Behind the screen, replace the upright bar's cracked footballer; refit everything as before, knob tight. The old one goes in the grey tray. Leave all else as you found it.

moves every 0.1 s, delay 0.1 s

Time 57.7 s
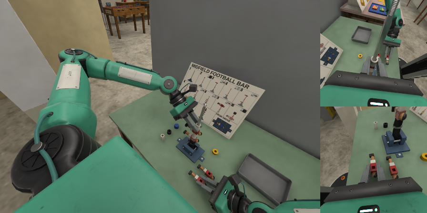C544 R540649287444559559573500569017e633550242 L540605324558559444431500428019e417555363

R500505499
hold
R501502499
hold
hold
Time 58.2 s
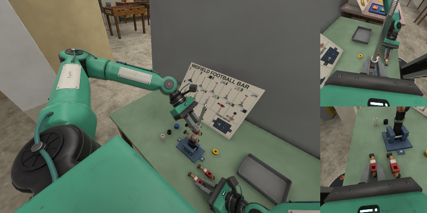C544 R540651287444559559573500569017e634551242 L540606324558559444431500428019e417555364

R500499499500500500500
hold
hold
hold
R500500499500500500518 L500491498
L500481498
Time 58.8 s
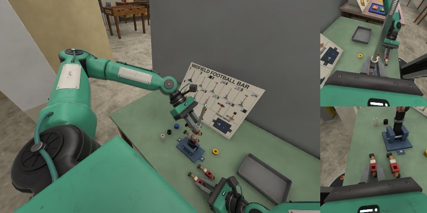C544 R540650287444559559573500569017e634551242 L540606324558559444431500428019e417555363

R500501499 L500469498
R500499499 L501460499
R500491498 L500456499
R500482499 L500455499e499485498
R501471505 L501454499e500483498
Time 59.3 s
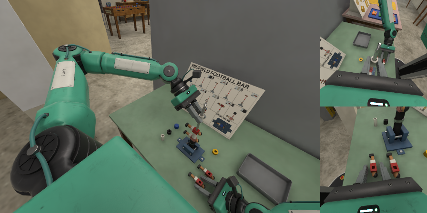C544 R540649287444559559573500569035e634548241 L540587324558559444431500428019e415548362

R503461511 L501454499
R506459521 L500456499
R508461529 L499460499
R509463534 L494472500
R510463536 L486486500
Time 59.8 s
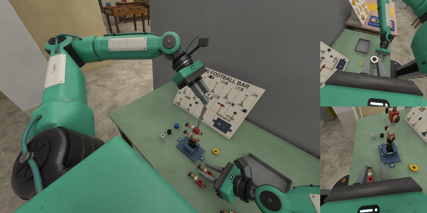C544 R543629298444559559573500569035e632528236 L540564324558559444431500428019e415542361

R509464535e493475495 L473502502
R507466533 L462515503
R500474531 L458526503
R493484529 L460533503
R485493527e480493525 L467539502
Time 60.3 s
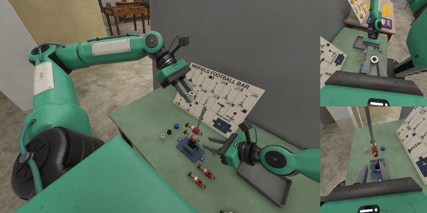C544 R546614315444559559572500569035e629520235 L525569326559558444431500428019e400550354

R480499524e477495529 L474544501
R483502517e483500523 L478548501
R489501510e490502514 L481549500
R495500504e495502508 L483549500
R498499501500500500478e498502504 L483549500
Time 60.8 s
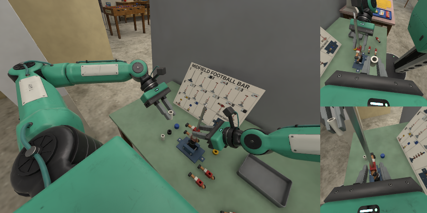C544 R538613327444559559573500569035e619518247 L510596327559558443430500428019e385560342

Re500502501 L483550500
L483550501
L482550501
L482550500
L484549500
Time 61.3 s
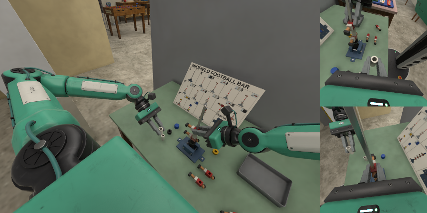C544 R538612327444559558572501569017e619518247 L501621328559558443431500428019e382562339

L486548501
L490542500
L496534499
L499522499
L500511500
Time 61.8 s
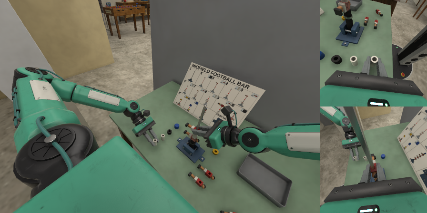C544 R538613327444559558572501569017e619518247 L495645329559558444431500428019e386563343

L500505499
hold
hold
R501492499 L500499499500500500519
R501482499
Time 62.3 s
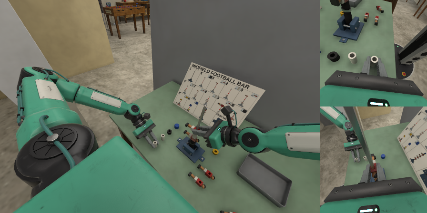C544 R538613327444559558572501569017e619518248 L495649329559558444431500428019e388564344

R500470499
R501460499 L500498499
R501455499 L500491499
R501454499 L501482499
R501454499 L503470499
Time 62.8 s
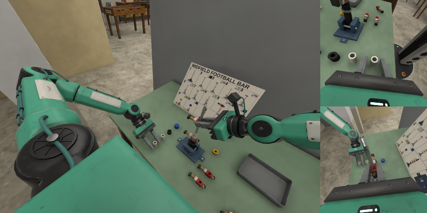C544 R538597327444559558572500569017e618507240 L495647329559558444431500428038e387564344

R501454499 L507463500
R501455499 L517464502
R501456499 L529470503
R503461499 L540475505
R505470499 L546477506e535496532
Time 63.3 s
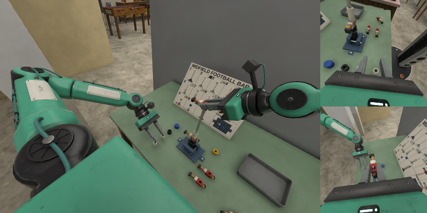C544 R538573328444559559573500569018e617497228 L503631330558559444431500428038e386562343

R511486502 L548478506e539493531
R518503505 L546479505e538493528
R526519507 L543484499e538494524
R530531509 L539488492
R525541506 L533495484
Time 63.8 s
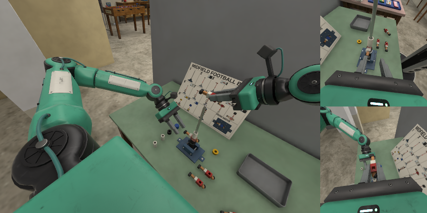C544 R547571330444559558572501569017e625505225 L529620332558559443430500428038e410559360

R517547504501501499500 L527499478
R510549502 L518501480
R507551501 L511501487
R508551501500500500500 L505500493
R508551501 L502499496500500500478
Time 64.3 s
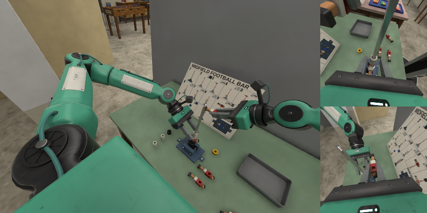C544 R555598333445559559573499569017e631522233 L540620324558559444431500428038e420559365

R508550501 L501499498
R507551501
R507551501
R507551501
R507550501 L500499498500500500496
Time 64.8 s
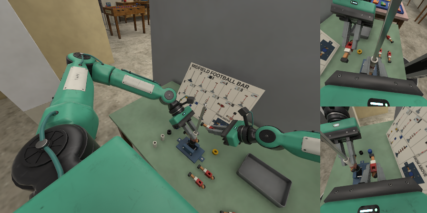C544 R559626334444559559573500569017e635546238 L540620324558559444431500428019e420559365

R507548501
R505542500
R502533499
R500520499
R499511499
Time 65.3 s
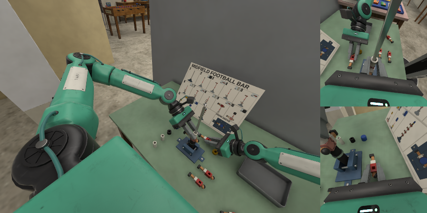C544 R561649335444559559573500569017e636565239 L540620324558558444431500428019e420559365

R500504499
R500501499
hold
R500500499
hold
hold
R500499499
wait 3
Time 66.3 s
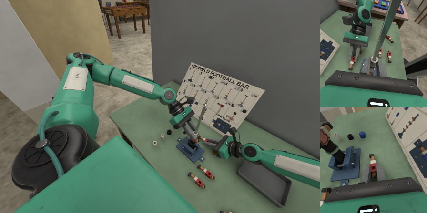C544 R561651335445559559573500569017e636566239 L540620324558558444431500428019e420559365

R500499499500500500518 L500491498
R500500499 L500481498
L500469498
R500498498 L500459498
R499491498 L500454499
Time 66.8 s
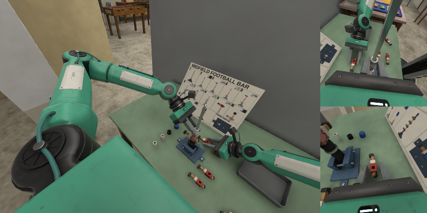C544 R561651335445559559573500569035e636567239 L540608324558558443431499428019e417555363

R499483498 L500454499e496484497
R496472494 L500453499e498481497
R492465488 L501453499e499485498
R486464479 L501453499e500486498
R479468472 L501454499
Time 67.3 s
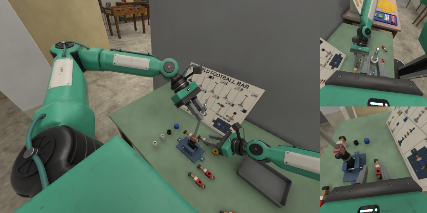C544 R559639332445559559573499568035e636555239 L540585324558559444431500428019e415548362

R476473469 L501454499
R477476471 L500455499
R478484483 L497463502
R478491497 L492473507
R477497511 L483486517
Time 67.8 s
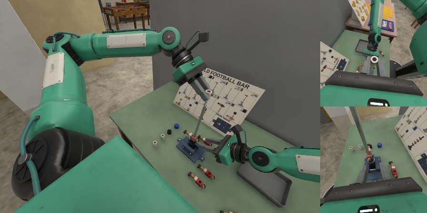C544 R546626320445559559573499568035e627529244 L538562326558559444431500428019e414541361

R477500518 L473497525
R482501517 L466504530e471512487
R488500510 L465504532
R495499504 L473503524
R499500501 L483503515501500501500
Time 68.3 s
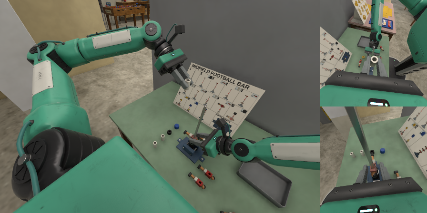C544 R538627327445559559573500569035e620529253 L523563341559558443431500428019e401548354

L493501506
R500499499 L498500501
hold
R500499498500500500478
hold
R500499499
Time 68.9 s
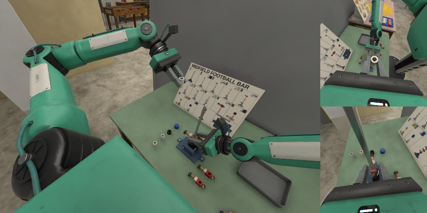C544 R538627327445559559573500569032e619529253 L520563343558559444431500428019e399549353

hold
hold
hold
hold
R501491500
R500481499
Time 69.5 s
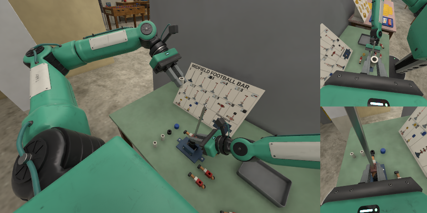C544 R538627327444559559573500569017e619529253 L520563343558559444431500428019e399549353

R501468499
R501458499
R501454499
R500453499
R500453499
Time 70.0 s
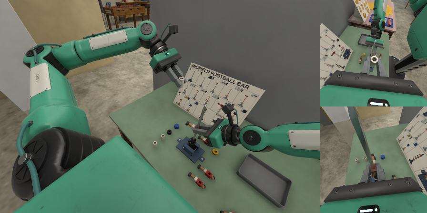C544 R538608327445559559573500568018e618515246 L520563343558559444431500428019e399549353

R501453499
R500454499
R500453499
R501454499
R501454498
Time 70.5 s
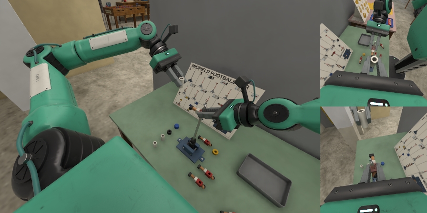C544 R538583327445559559573500568017e616501234 L520563343558559444431500428019e399549353

R501457498e502489480
R504461497
R511473493
R520485488500500500500
R532497483499500499500
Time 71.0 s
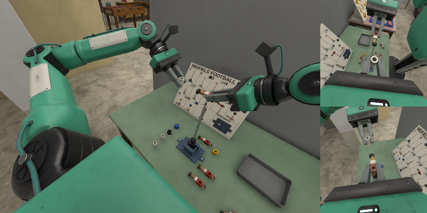C544 R543564325445559559573500568017e619495220 L520563343558559444431500428019e399549353

R542505478e532524468
R546512476499500499500e534531467
R546518476498500499500
R542526478498500498500
R537532480
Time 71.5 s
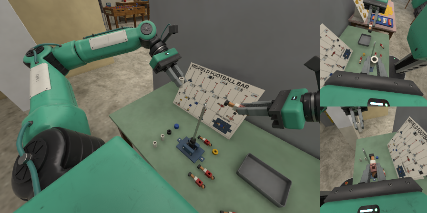C544 R566572313446562557573500568017e635509202 L520563343558559444431500428019e399549353

R534537482499500499500
R533540483498500499500e519537483
R532541484498501498500e517536483
R532541483e513532483
R531540483499500498500
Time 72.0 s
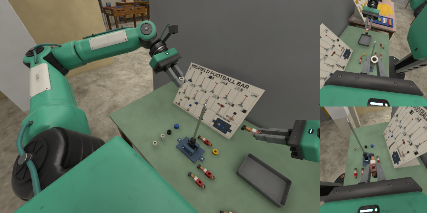C544 R584594304448564556573500568017e644528191 L520563343558559444431500428019e399549353

R531540484
R532541484499500499500
R532541483498501499500e507537482
R532540484498501498500
R530541484
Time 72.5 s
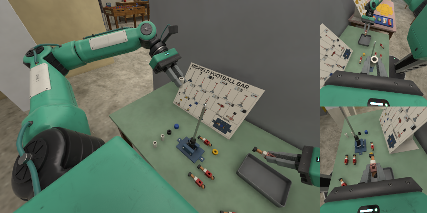C544 R601617296450567555574500568017e648546181 L520563343558559444431500428019e399549353

R524543487499500499500
R518543491
R510535495
R504523498
R500511499500500499500
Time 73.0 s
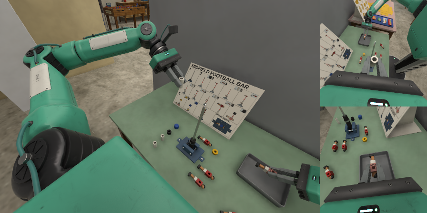C544 R609636292450568554573500568017e649557179 L520564343558559444431500428019e399549353

hold
hold
hold
R500507499
R501516499500501500500e501507507
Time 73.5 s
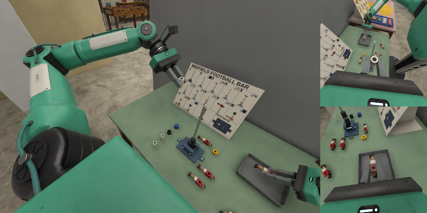C544 R610639292451568554573500568017e649559180 L520563343558559444431500428019e399549353

R502522500
R502522501500501500500
R501518500
R500511499
R500505499
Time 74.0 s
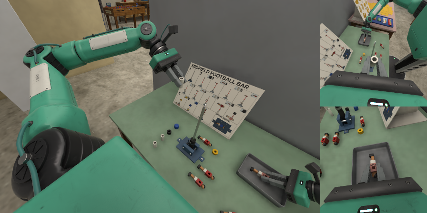C544 R610649292451568554574500567017e649564182 L520563343558559444431500428019e399549353

hold
hold
R500499499
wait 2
R500498499500500500518
hold
R499498499
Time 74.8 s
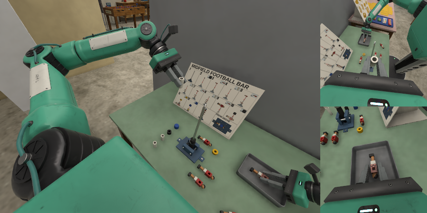C544 R610649292451568554574500567035e649565183 L520563343558559444431500428019e399549353

R499497499
R500492499
R500485499
R497475498
R494469495501498500500e500484493 Le502499501
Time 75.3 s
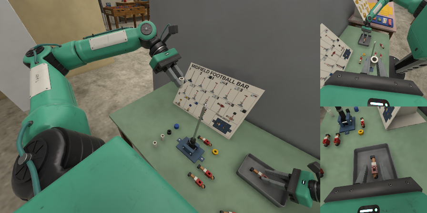C544 R610643292451568554574500567035e649561181 L520563343558559444431500428019e399549353

R487476489501494501500
R479486483501490502500
R471495476501487503500
R465501472501485503500
R462503470501483503500e500507495
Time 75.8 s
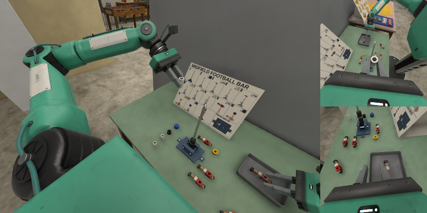C544 R600636284441566547563501578035e649560176 L520563343558559444431500428019e399549353

R461503469502482503500e499507497 Le501503501
R462503469502483503500e499509498
R462504468502483503500e500507499
R463504469501483503500
R467503472501485502500
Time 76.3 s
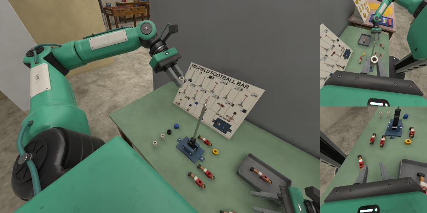C544 R579638267426561528535500594035e648563173 L520563343558559444431500428019e399549354

R475501479501489502500
R484501485501492502500
R493500493
R497500498500499500500
hold
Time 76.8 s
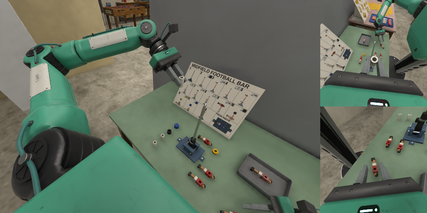C544 R570638259421559517520500598035e648565174 L520562343558559444431500428019e399549354

hold
R500499499
hold
R500500499
R498506500
R496512500
R494518500500499500500
R493521501
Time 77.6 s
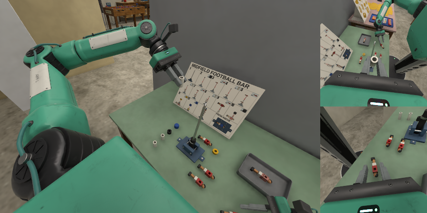C544 R568642259421559516520500598035e648568177 L520562343558559444431500428019e399549354

R493518501
R496512500
R498506499
hold
hold
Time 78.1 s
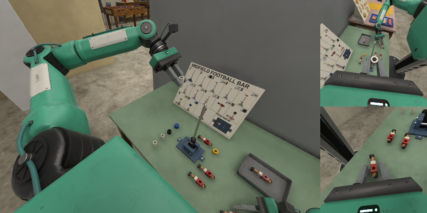C544 R566649260421559516519500598035e648572180 L520562343558559444431500428019e399549353

R500499500500500500478
hold
hold
hold
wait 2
R499498499e500497503
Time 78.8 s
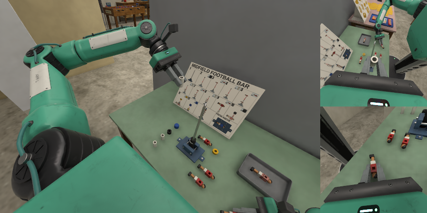C544 R566649260421559516519500598017e648572180 L520562343558559444431500428019e399549353

R499492499
R500483500
R498470504500502500500
R495458510500503500500
R491455518500506500500e502476507
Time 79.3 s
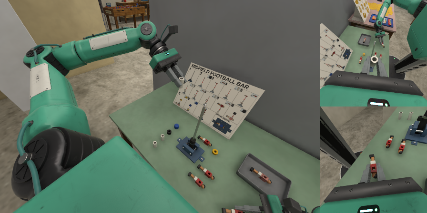C544 R565641261421559517521500598017e649568179 L520563343558559444431500428019e399550353

R488455525500509500500
R487457529500510500500
R487458529501510500500
R486458529501510501500e498472523
R486458529501510501500
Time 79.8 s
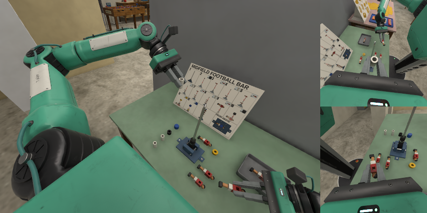C544 R558615278426559531539500592017e649551189 L520564343558559444431500428019e399550353

R487458530500510500500
R487457529500510500500
R487458529501510500500
R487458529501510500500e484451523
R487458529500510501500
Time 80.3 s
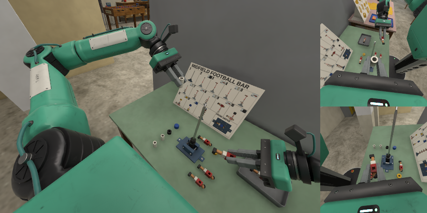C544 R552592294433559545555500583017e643527202 L520563343558559444431500428019e399549353

R487458529500510501500
R488458529501510500500
R488459528501510500500
R488464527501509500500
R488471525501508500500
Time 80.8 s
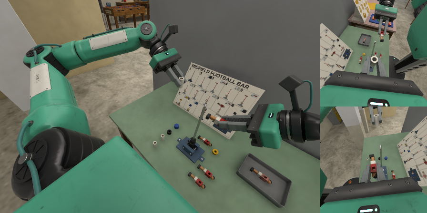C544 R546573309441559555568500573017e632507209 L520563343558559444431500428019e399549353

R490483521
R493493515500502500500
R497498508
hold
hold
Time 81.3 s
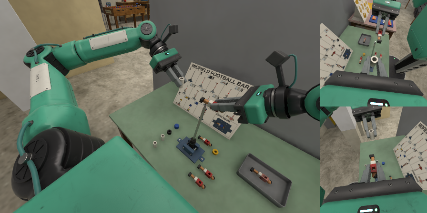C544 R542567318444559559573500569017e622497216 L520563343558559444431500428019e399549353

hold
hold
hold
R496498507
R492497514
R491499517
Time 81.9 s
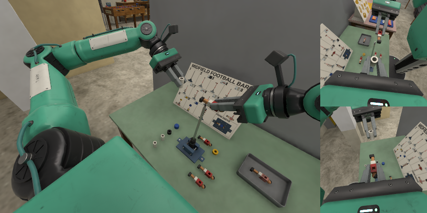C544 R541566320444559559573500569017e621497218 L520563343558559444431500428019e399549353

R492500516
R495501511
R497502505
R499504501
R500505499
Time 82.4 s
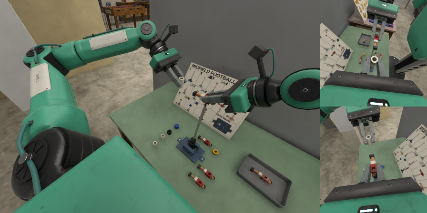C544 R537567327444559559573500569017e618497226 L520563343558559444431500428019e399549353

R500506498
R500505498
R500503498
hold
hold
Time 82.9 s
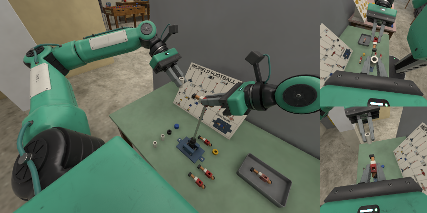C544 R537570327445559559573500569017e618497227 L520563343558559444431500428019e399549353

hold
R500506499 L505500492
R500514499 L511500483
R500525499 L518501473
R500534498 L523501467
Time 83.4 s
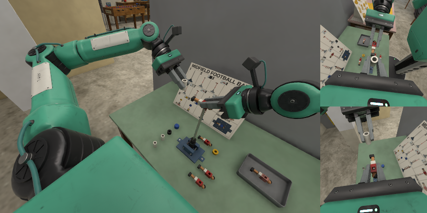C544 R537576327444559559573500569017e618499230 L525564337558559444431500428019e402548355

R500539498 L520501471e515490508
R500539498 L513500479
R499539499 L506499489
R499539499
R500539499
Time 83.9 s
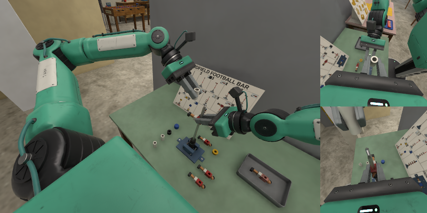C544 R537596327444559559573500569017e615504239 L531565328558559444431500428019e407545357

R499539499
R499540499e503530521 L500499498
R500539499e506533518
R500536499e503530517
R499530499e501525515
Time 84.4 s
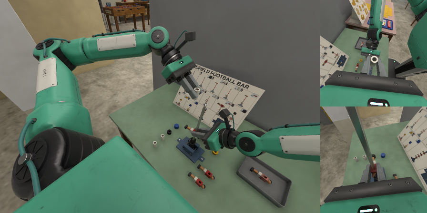C544 R537618327444559559572500569017e615517250 L531564328558559444431500428019e407545357

R500520499e500517510
R500512499
R499506499
R499501499500500500518
hold
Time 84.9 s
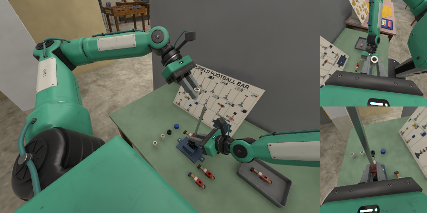C544 R537626327445559559573500569017e615524255 L531564328558559444431500428019e407545357

R500500499
hold
hold
R504497494
R509495489
